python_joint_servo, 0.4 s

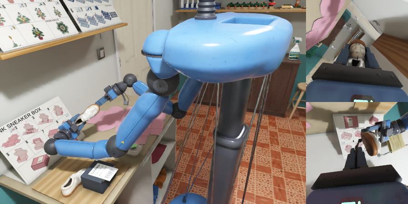R joints -28 18 113 14 -75 -1, 576 109 266, 60 59 -54, -61 78 17, 9. L joints 24 27 62 92 -95 -149, 621 212 201, 32 -95 4, 49 20 85, 45. Torso joints 677. Base. Camera -282 793 807, 51 -73 -46, -83 -56 -3
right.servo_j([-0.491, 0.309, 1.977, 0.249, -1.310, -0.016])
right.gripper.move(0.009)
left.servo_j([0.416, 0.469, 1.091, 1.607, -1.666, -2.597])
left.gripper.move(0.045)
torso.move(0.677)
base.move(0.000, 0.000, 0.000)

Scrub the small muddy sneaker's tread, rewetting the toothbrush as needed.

right.servo_j([-0.506, 0.241, 2.299, 0.182, -1.561, 0.058])
right.gripper.move(0.000)
left.servo_j([0.416, 0.468, 1.092, 1.606, -1.664, -2.595])
left.gripper.move(0.035)
